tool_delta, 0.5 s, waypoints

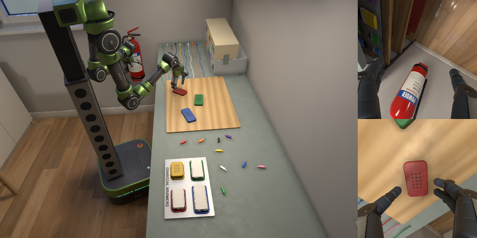R -47 887 1339, 0 100 0, -59 0 -81, 64, tips 0 -41 145, 12 40 146, -12 40 146. L -429 948 1725, 18 88 45, -89 33 -30, 126, tips 0 75 145, 12 -74 147, -12 -74 147. Base. Camera 1813, -4 67 75, 100 6 0

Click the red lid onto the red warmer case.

R501497531500500500499t500500500i500500500m500500500 L500500500500500500500 B500500500
